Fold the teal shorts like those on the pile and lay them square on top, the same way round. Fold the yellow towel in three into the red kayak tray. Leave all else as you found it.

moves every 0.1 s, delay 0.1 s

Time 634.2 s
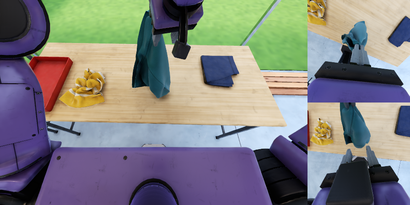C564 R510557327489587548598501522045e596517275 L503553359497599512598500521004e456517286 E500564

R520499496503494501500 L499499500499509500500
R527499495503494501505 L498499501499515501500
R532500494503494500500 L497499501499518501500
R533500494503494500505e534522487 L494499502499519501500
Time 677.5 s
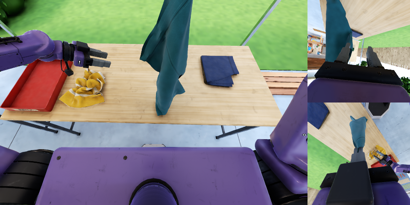C564 R520524341500600500446500416002e561511280 L451597351575558531461500592050e378536261 E500564

R501500500500485501500
R501500500500486500500
R500499500500490500500
R500499500500494500500
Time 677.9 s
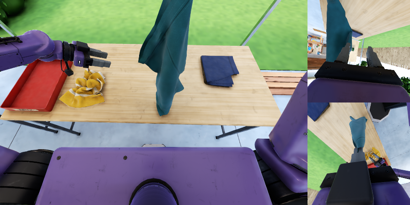C564 R520524341499600500459500409002e562512281 L451597351575558531461500592050e378536261 E500564

hold
hold
hold
hold
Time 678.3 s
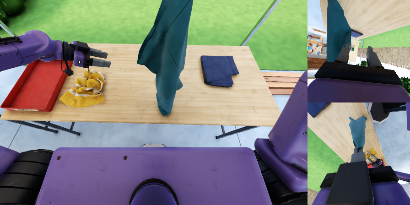C564 R520524341499600500463500407002e562512281 L451597351575558531461500592050e378536261 E500564

hold
hold
hold
hold
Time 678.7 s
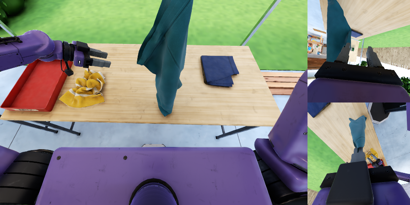C564 R520524341499600500463500407002e561512281 L451597351575558531461500592050e378536261 E500564

hold
hold
hold
hold
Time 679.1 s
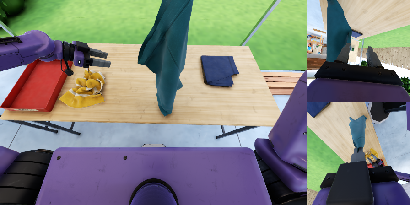C564 R520524341499600500463500407002e561512281 L451597351575558531461500592050e378536261 E500564

hold
hold
hold
hold
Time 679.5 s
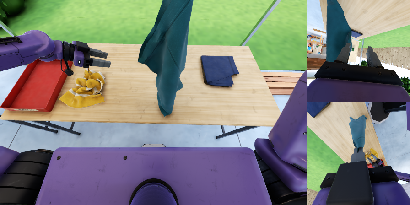C564 R520524341499600500463500407002e562512281 L451597351575558531461500592050e378536261 E500564

hold
hold
hold
hold
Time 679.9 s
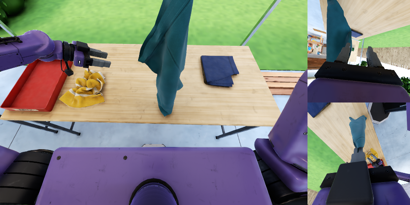C564 R520524341499600500463500407002e561512281 L451597351575558531461500592050e378536261 E500564

hold
hold
hold
hold
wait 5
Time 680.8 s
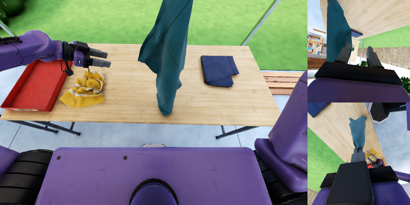C564 R520524341499600500463500407002e561512281 L451597351575558531461500592050e378536261 E500564

hold
hold
hold
hold
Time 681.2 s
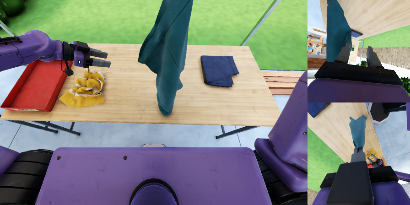C564 R520524341499600500463500407002e561512281 L451597351575558531461500592050e378536261 E500564

hold
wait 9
L504499500501502498503
L508499500502504496506
L515499500502506494500
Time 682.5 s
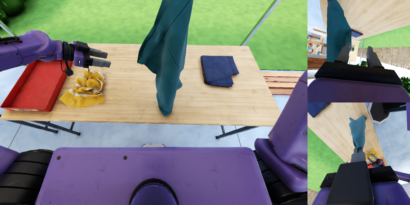C564 R520524341499600500463500407002e561512282 L451597351575558531462500592052e378537261 E500564

L521500501502506493500
L528500501502506493500
L533500502502506493505
L537500502503507493500
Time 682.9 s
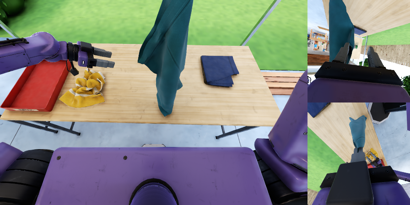C564 R520524341499600500463500407002e562512281 L457597351581552527468501595056e378540265 E500564

L539500502503507493503
L539500502503507492500
L537500502502507493503
L534500502502506493500
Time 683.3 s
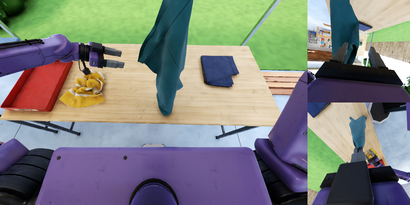C564 R520524341499600500463500407002e561512281 L468597352586545522475501597064e380543272 E500564

L530500502502506493503
L524500501502506493500
L517499500502506493500
L510499500502505494500
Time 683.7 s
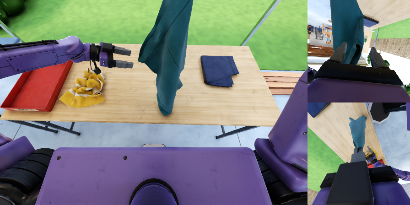C564 R520524341499600500463500407002e561512281 L479597352591538516483500598070e383547280 E500564

hold
L501499500501501498500
hold
L500499499
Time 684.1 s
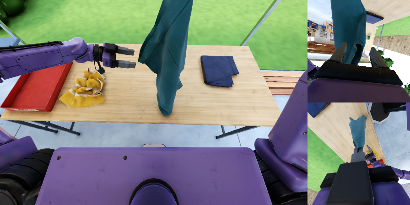C564 R520524341499600500463500407002e562512281 L481597352593533513486500599070e383549281 E500564

hold
L502500499
L504502500
L509504501
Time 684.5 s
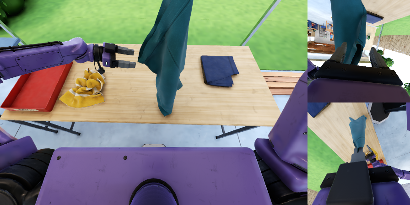C564 R520524341499600500463500407002e561512282 L481597352593533514486500599070e383549281 E500564

L515505502500500501500
L520506503
L524507503
L524509503
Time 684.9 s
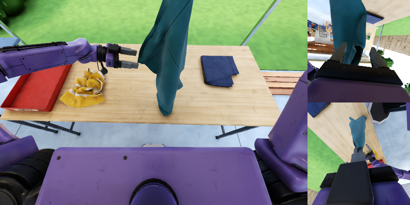C564 R520524341499600500463500407002e562512281 L485598353593534513486499599070e385549283 E500564

L524508503
L520508503499500500500
L517505502
L511504502
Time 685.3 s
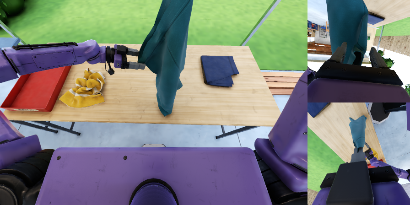C564 R520524341499600500463500407002e561512281 L493601354593534513486500599070e390550289 E500564

hold
hold
hold
L500500499500500500486
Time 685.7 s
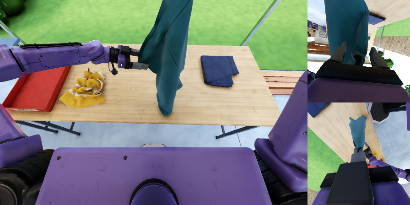C564 R520524341499600500463500407002e561512281 L495602354593534513486500599070e391551290 E500564

hold
hold
hold
L500499500500500500486
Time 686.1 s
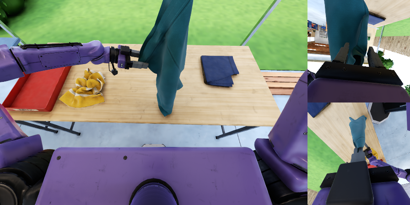C564 R520524341499600500463500407002e561512281 L495602354593534513486500599056e391551290 E500564

hold
hold
L500500499
L501500499500500500490
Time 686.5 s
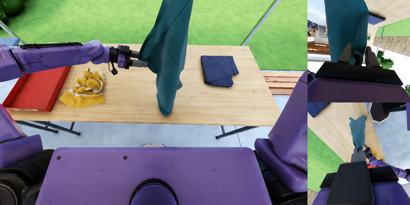C564 R520524341499600500463500407002e561512281 L495602354593534513486500599042e391551290 E500564

L500500499500500500490
L500500499500500500495
hold
L500500500
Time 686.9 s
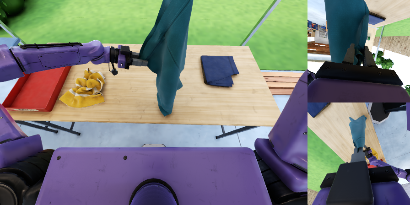C564 R520524341499600500463500407002e561512281 L495602354593534513486500599027e391551290 E500564

hold
L500500500500500500490
L500500500500500500490
L500500499500500500496
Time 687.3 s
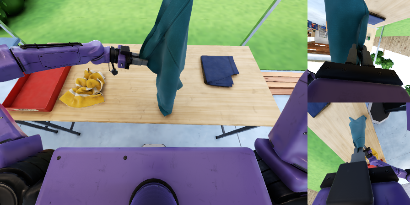C564 R520524341499600500463500407002e561512281 L495602354593534513486500599017e391551290 E500564

hold
hold
hold
L500499500500500500493
L500499500500500500493
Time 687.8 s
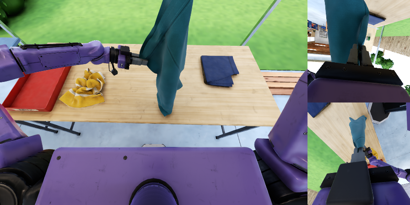C564 R520524341499600500463500407002e561512281 L495602354593534513486500599013e391551290 E500564

hold
hold
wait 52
R501500500501504500500 L498499500500501504500
R503501501503507500500 L496498500500501508500
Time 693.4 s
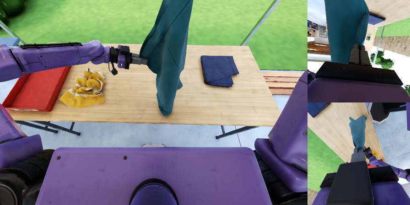C564 R520524341499600500462500407002e562512281 L495602354593535513486500599007e391550290 E500564

R506501502504511501500 L493495500499501511500
R509502503504512501500 L490492500499501513500
R512503505504513502500 L486488500498501513500
R514504506504513501500 L482484501498502513500
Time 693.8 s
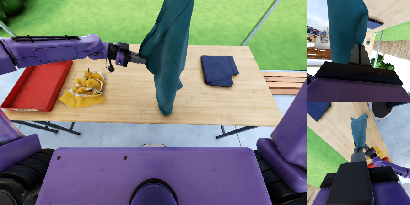C564 R522525342499600504451503413002e566511281 L492600354588546511487499599007e394542289 E500564

R516505508504513501500 L479482501498502513500
R517506509504513501500 L477479502499502513500
R519507510504513501500 L476477502499502513500
R520507510504513501500 L475475502499502513500
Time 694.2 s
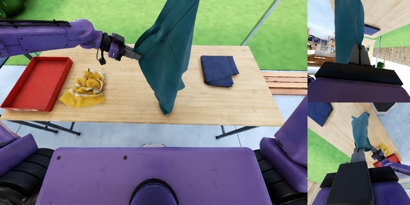C564 R527527344499600508441506420002e570511280 L486595355582556509489499599007e396535286 E500564

R521508510504513501500 L476475502498502513500
R521508510504513501500 L476474502498502513500e515473487
R519508510504513501500 L477475502498501513500e516475489
R518508510504513501500 L479475503499501513500
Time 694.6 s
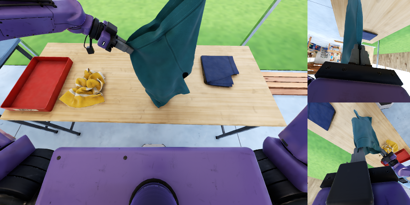C564 R534530348499599513429508430002e577512279 L477586356572569507491499600007e400524281 E500564

R517508510504513501500 L482476503499502513500
R515509510505513501500 L485477503499502513500
R513509510505512501500 L487479503501501513500
R512509511506512502500 L489480505504500513500
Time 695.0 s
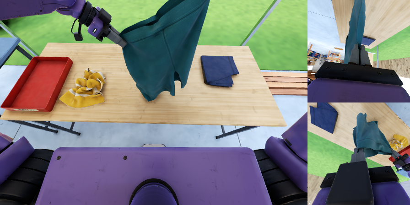C564 R538532351500599517421510440002e581512278 L473580357564577505493499600007e404520279 E500564

R511510511506512503500 L490480506507499513500
R511511511507512504500 L491479508509499513500
R510513512507512505500 L491478509509499512500
R510514512507511505500 L491478510509499512500
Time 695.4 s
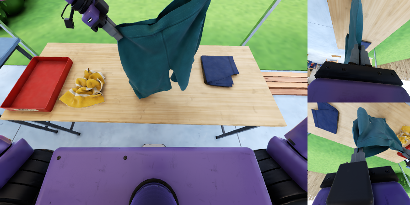C564 R542536355500597524412511453002e586514277 L469573359551585513493490599007e410514275 E500564

R510515513506511505500 L491477510509498512500
R510515514506511504500 L491477511509498512500
R510515514506512504500 L492477511509498513500
R510515513507512504500 L492478512509499513500
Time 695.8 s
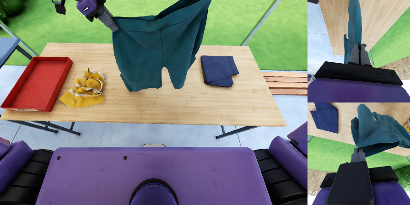C564 R545541359498595530407510464002e591515276 L466566363540589522493479598007e415509272 E500564

R509515513507512504500 L493478512509499513500
R509515513507511504500 L493479511509499512500
R508514512506511504500 L493479511509498512500
R508514511506511504500 L493481510509498512500
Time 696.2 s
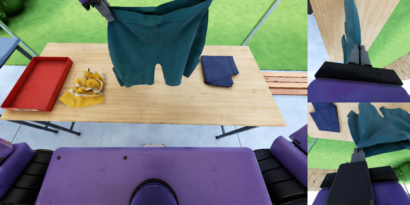C564 R548546363499593537403508477002e594517275 L464560366527591531495469595007e421506270 E500564

R507512510506512504500 L494482510510498512500
R507511510507512504500 L494483509510499512500
R506509508507512504500 L494486508509499512500
R505508507507512504500 L495488507509499513500
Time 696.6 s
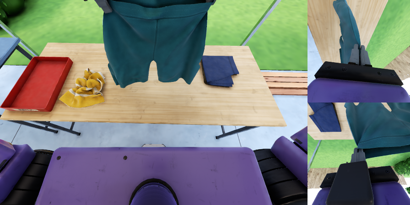C564 R550550366499590543401505488002e596517275 L463555369517590540498460592007e425504269 E500564

R504505505507512504500 L495491506509498512500
R504504504506512504500 L495493505509498512500
R504502503 L495496502507499509500
L496497501
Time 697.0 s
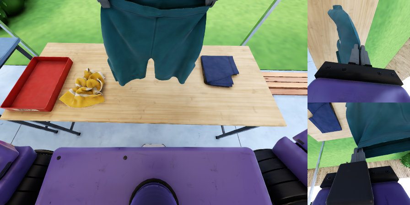C564 R551552368501587549400501500002e598517273 L462552371505587548502452587007e431502266 E500564

R503500501501503500500
L497499500
hold
hold
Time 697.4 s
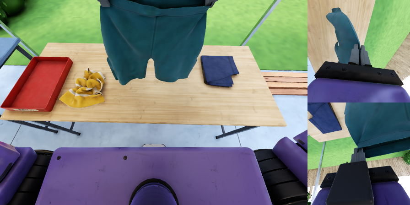C564 R551552368501586550400499503002e598517273 L462552372502586551504449586007e433502265 E500564

hold
hold
R503499499
hold
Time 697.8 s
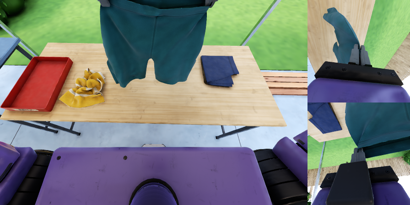C564 R551552368501586550400499503002e598517273 L462552372502586551504449586007e433502265 E500564

hold
hold
hold
hold
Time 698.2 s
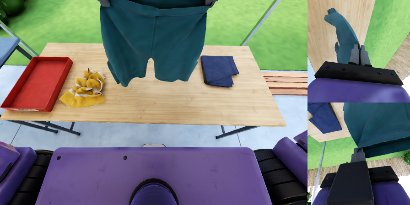C564 R551552368501586550400499503002e598517272 L462552372502586551504449586007e433502265 E500564

hold
hold
hold
hold
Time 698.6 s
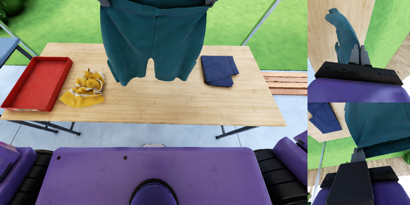C564 R551552368501586550400499503002e598517272 L462552372502586551504449586007e433502265 E500564

hold
hold
hold
hold
